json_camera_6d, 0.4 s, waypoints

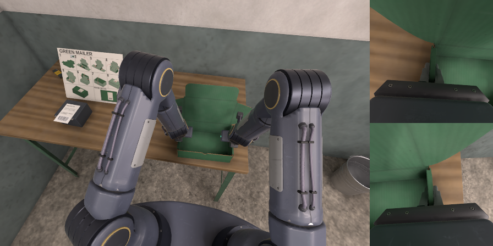R 216 73 873, 6 14 99, 99 9 -7, 9. L -17 49 890, 6 14 99, 99 10 -7, 9. Base. Head 10 54. Camera 1582, 0 -59 -81
{"right": {"position": [0.216, 0.073, 0.873], "rotation": [0.103, -0.986, 0.133, 0.993, 0.094, -0.073], "gripper": 0.009}, "left": {"position": [-0.017, 0.049, 0.890], "rotation": [0.107, -0.986, 0.131, 0.993, 0.098, -0.070], "gripper": 0.009}, "base": [0.000, 0.000, 0.000], "head": [0.175, 0.944]}

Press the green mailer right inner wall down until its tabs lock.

{"right": {"position": [0.215, 0.071, 0.870], "rotation": [0.105, -0.986, 0.132, 0.993, 0.096, -0.073], "gripper": 0.000}, "left": {"position": [-0.016, 0.049, 0.889], "rotation": [0.107, -0.985, 0.134, 0.992, 0.098, -0.074], "gripper": 0.000}, "base": [0.000, 0.000, 0.000], "head": [0.175, 0.944]}
